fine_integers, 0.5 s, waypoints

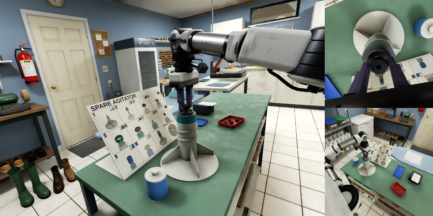R 573 340 238, 0 0 -100, -21 98 0, 37. Base. Camera 155 719 403, 80 -53 -29, -57 -81 -9
57291,33993,23770,-3342,31189,37,3692,0,0,0

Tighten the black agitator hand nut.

57270,34000,23742,-18875,25016,-20,3692,17,-23,4
